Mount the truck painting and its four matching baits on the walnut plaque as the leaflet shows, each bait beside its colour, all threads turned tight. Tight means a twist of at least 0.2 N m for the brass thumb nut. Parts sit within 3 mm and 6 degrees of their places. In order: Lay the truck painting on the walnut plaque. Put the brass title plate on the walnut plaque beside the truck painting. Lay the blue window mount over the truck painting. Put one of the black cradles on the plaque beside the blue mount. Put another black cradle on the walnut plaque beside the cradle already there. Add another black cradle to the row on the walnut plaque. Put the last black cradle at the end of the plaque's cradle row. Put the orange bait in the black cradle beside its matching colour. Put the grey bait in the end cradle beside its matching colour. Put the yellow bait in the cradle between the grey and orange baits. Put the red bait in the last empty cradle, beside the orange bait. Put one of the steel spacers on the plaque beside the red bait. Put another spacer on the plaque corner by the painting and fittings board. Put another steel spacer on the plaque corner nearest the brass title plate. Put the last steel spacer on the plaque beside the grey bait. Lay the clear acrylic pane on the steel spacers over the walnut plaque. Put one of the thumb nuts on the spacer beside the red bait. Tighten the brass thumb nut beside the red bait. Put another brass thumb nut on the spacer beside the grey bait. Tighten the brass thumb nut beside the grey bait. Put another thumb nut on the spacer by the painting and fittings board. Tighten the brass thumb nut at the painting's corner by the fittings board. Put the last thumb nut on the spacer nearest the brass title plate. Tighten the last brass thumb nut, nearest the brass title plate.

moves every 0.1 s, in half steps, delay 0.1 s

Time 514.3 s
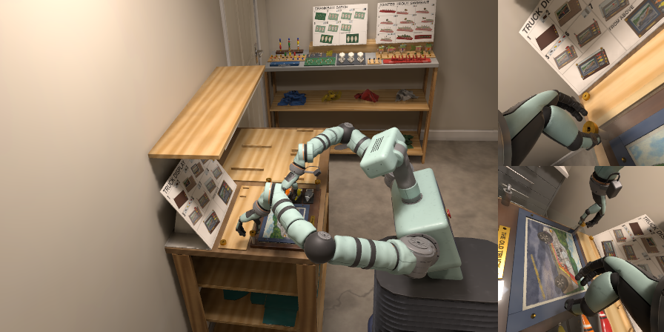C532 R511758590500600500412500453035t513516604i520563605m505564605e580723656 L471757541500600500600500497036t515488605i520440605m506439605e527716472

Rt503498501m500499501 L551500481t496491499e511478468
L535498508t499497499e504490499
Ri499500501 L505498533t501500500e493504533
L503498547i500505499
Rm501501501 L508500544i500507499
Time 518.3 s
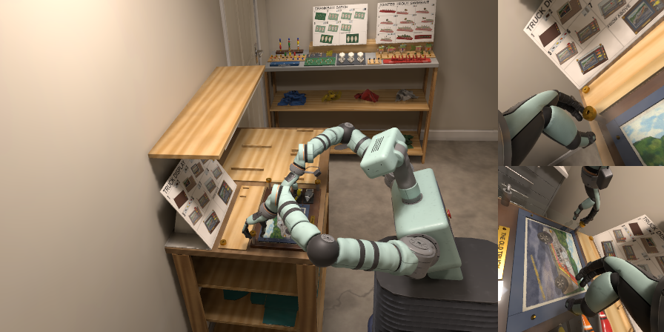C532 R511758590499600500412499453023t513525603i519563605m505558604e581724656 L477757541499600500600501498031t512481604i520434606m506439605e528714471

Rt500501500i500495500m500501500 L508500544i500507500
R505518504t500495501i500498501 L481498522
Rt499492502i500499501m500504501 L452498499i500501500m500506499
Rt499492502i500499501 L467500484
Rt499492502m500503501 L496500478m500501500
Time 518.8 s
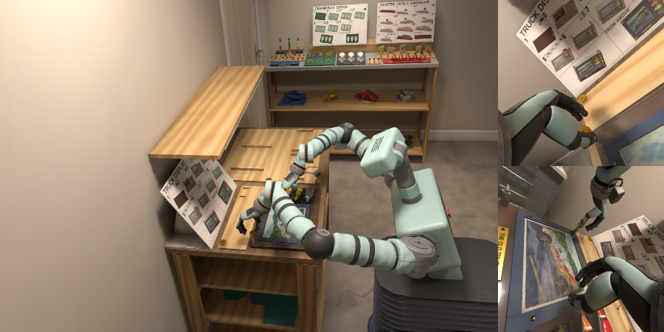C532 R511758590498600499412498453022t513526603i520563605m505560604e581724657 L472757545500600500600500497032t515485605i520440606m505439605e527716476

Ri500499500 L497500472i500499500
Rt499492501 L487500473t496496500
Rt499491501 L486500482t495494500
Lt495490499
Rm500502501 L496500499t498489499
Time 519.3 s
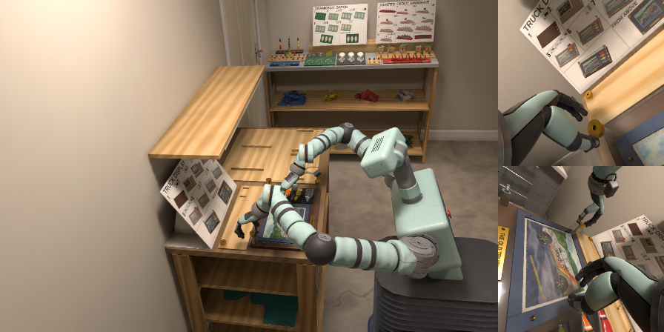C532 R511758590499600500412499453024t513524603i520563604m505560604e581724656 L470757540500600500600500497034t511487605i520440606m505440605e527716472

hold
Lt501491499
L518498497t503492499
Ri500500501m500503501 L549498489
L551500498t503499500
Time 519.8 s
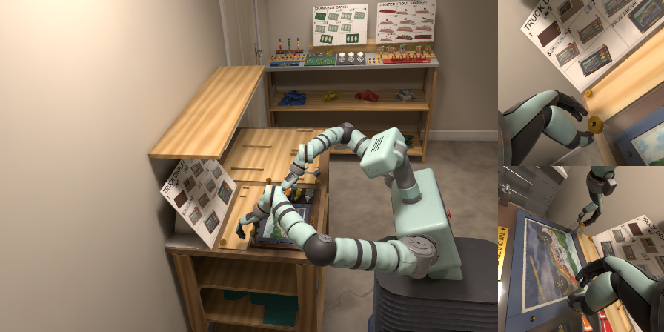C532 R511758590499600499412499453025t513524603i520563604m505560604e581724656 L475757539499600500600501497025t511477604i520440606m505440605e528715469

L519500522t501504501
L501498540t501505501
L509498548i501506499
L498498537t500503500
L461500512
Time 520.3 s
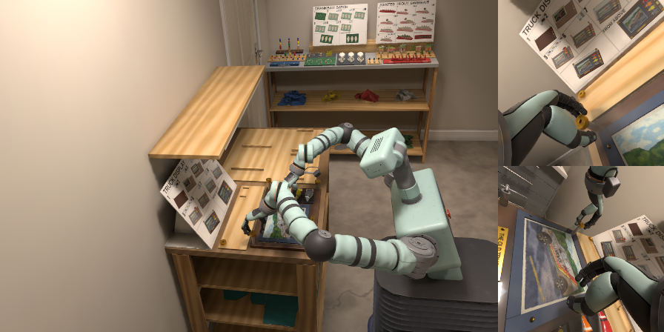C532 R511758590499600500412499453027t513522603i519562605m505561605e581724656 L477757546500600500600500498031t513481605i520440605m505435606e528714476

L453500489i500499500m500506499
L483500479i500499500m500501499
L499498475
R501518502 L491500473t496496499m500499500
L504500472
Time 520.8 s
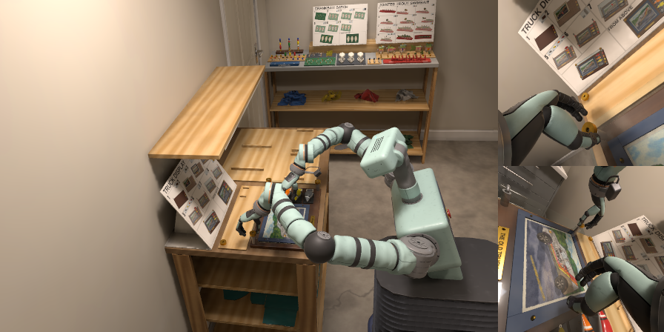C532 R511758590499600499412498453029t513522603i520564605m505563605e581724656 L471757542500600500600500497036t516489605i520440605m505440605e527717473

L540500476t495491498
L547500495t498494499
L519498522t500499500
L501498540t501501501
L509500548i500506500e496494543
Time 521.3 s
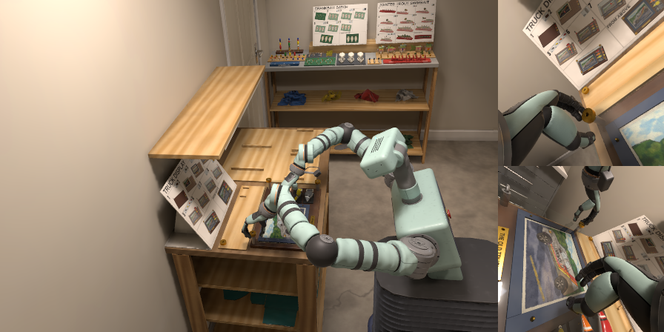C532 R511758590499600500412499453029t513520603i519562605m505561605e581724656 L477757543499600500600501498032t512481604i520435606m505439605e528715472

L498500535
L461498512i500503500m501506499
L453498489t501500500i501500500m500506499
L485502479i500499500m500502500
L499500475
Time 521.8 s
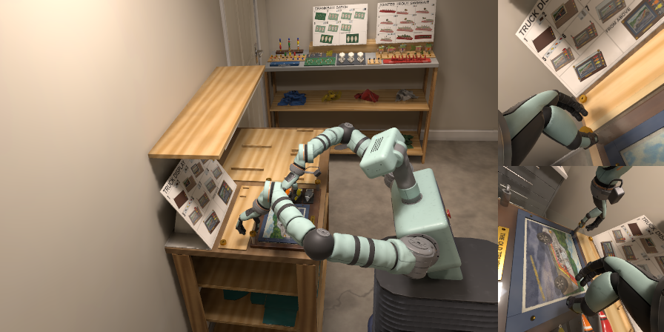C532 R511758590499600499412499453029t513521603i520563605m505562605e581724656 L472757545500600500600500497032t516485605i520440606m505440605e527716476

L491500473t496497499m500499500
L504500472t495495499
L540500476t495492499
L545498494t498494499
L517498521t500499500
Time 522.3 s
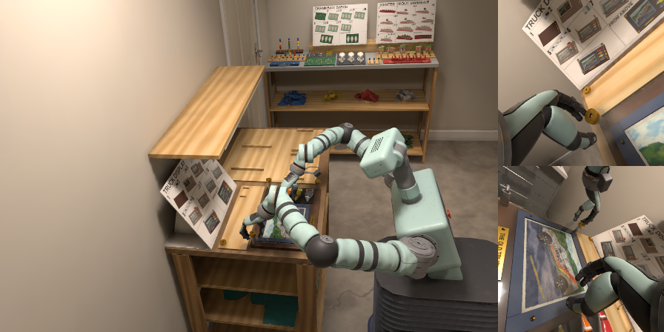C532 R511758590499600500412499453030t513520603i520563605m505562605e581724656 L477757539499600500600501497030t512481604i520437606m505439605e529714468

L503498540t501501500
R503520503 L511498549i501505499
R503520503 L497500534i501506499
L459500511m501507498
L453500489i500501500m500506499
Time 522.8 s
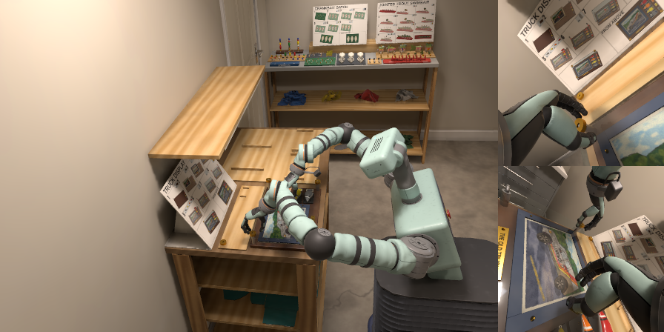C532 R511758590499600500412499453030t513521603i520564605m505562605e581724656 L474757546500600500600500497030t512482604i520440605m505438605e527716477

L485500479i500499500m500501500
L499498475t499498500
L491500473
L504500472t495495500
R499518502 L540500476t495491499
